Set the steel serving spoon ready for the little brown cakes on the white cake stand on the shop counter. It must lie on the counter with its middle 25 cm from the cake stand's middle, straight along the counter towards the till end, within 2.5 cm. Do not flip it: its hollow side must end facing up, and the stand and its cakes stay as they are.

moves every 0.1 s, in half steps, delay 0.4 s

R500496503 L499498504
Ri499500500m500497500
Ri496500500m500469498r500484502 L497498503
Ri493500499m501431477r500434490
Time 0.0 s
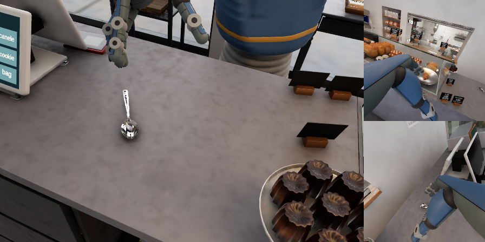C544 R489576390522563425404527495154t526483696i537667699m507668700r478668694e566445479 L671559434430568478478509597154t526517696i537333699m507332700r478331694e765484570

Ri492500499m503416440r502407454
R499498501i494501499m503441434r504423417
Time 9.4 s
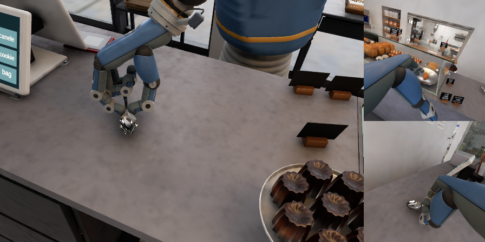C544 R471615379501595470400500497000t530559676i533587678m511569610r482565598e564474448 L671559434430568478478509597154t526517696i537333699m507332700r478331694e765483570

hold
R509492486
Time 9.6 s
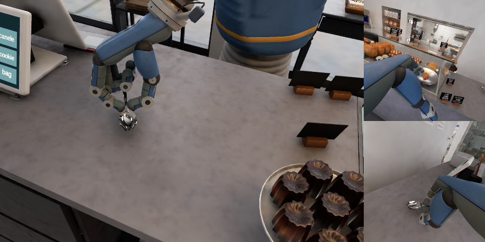C544 R471612379501595470400500497000t530559676i533587678m511570609r482566596e563472450 L671559434430568478478509597154t526517696i537333699m507332700r478331694e765483570

R520488469499498501500e503506497
R531484446497496503500e508510494
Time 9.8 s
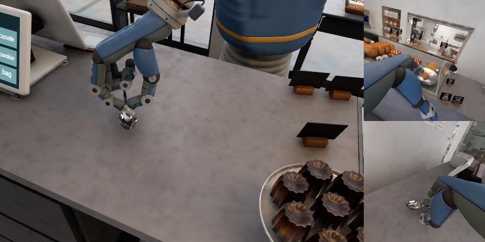C544 R471612379501596471400500497000t530559676i533587678m511570609r482566596e563471450 L671559434430568478478509597154t526517696i537333699m507332700r478331694e765483570

R540482432497496506500t500502499i500498499r500500501e516516493
R548482415496494507500r499500500
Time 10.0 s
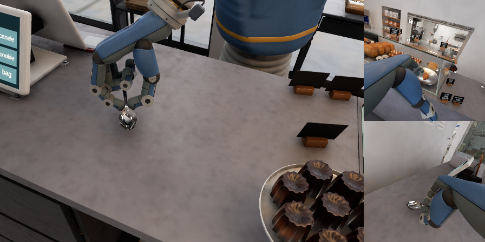C544 R471612379501596470400500497000t530559676i533587678m511570609r482566596e563471450 L671559434430568478478509597154t526517696i537333699m507332700r478331694e765483570

R555482402496494507500t501503499i501497499m500501498r500500498
R562486393494492506500m500501496r500501497
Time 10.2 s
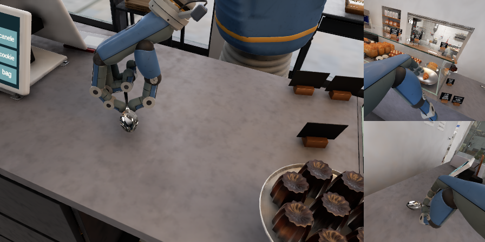C544 R473611375501595470400500496000t530559676i533587678m511570609r482566596e563471451 L671559434430568478478509597154t526517696i537333699m507332700r478331694e765484570

R567488386493492507500t501504499i501496499m500501496r500501496
R569496383493492507500i500496498m500501496r500501497
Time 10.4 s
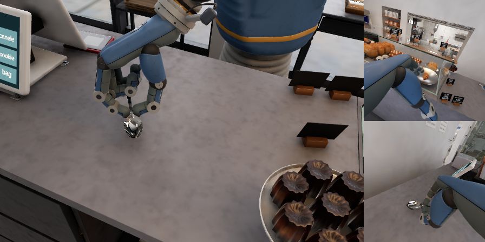C544 R476610370500595470400498495000t530559675i533587678m511570609r482566597e564471450 L671559434430568478478509597154t526517696i537333699m507332700r478331694e765484570

R569504383493492507500m500501497r500501497
R564512388t501505498r500501498e506568463
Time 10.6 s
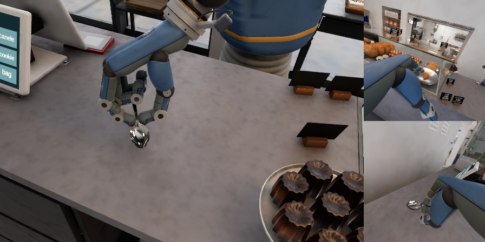C544 R480609362498595469400496494000t530559675i534587678m511571608r481567595e566473450 L671559434430568478478509597154t526517696i537333699m507332700r478331694e765484570

R558522397m500500498e494570460
R547534417496496501500e492572460
